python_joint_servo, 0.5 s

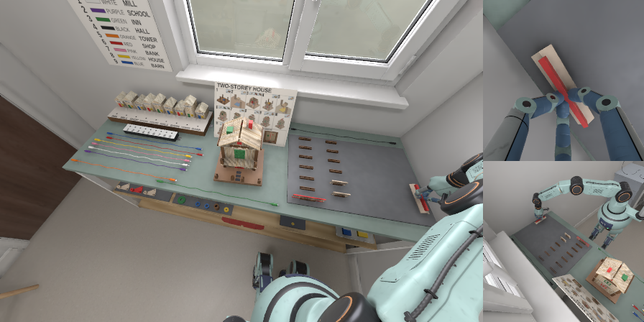R joints 45 68 41 1 58 -76, 466 -527 783, 1 -14 -99, 85 52 -7, 3, tips 0 -7 147, 13 8 147, -6 3 146. Torso joints 244. Base. Camera 43 224 1478, 53 11 -84, 21 -98 0
arm.servo_j([0.777, 1.187, 0.722, 0.016, 1.011, -1.328])
arm.gripper.move(0.003)
arm.move_thumb(0.000, -0.007, 0.147)
arm.move_index(0.013, 0.008, 0.147)
arm.move_middle(-0.006, 0.003, 0.146)
torso.move(0.244)
base.move(0.000, 0.000, 0.000)

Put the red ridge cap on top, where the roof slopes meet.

arm.servo_j([0.764, 0.972, 0.876, 0.012, 1.071, -1.312])
arm.gripper.move(0.000)
arm.move_thumb(0.000, 0.003, 0.142)
arm.move_index(0.000, 0.000, 0.140)
arm.move_middle(0.004, -0.002, 0.140)
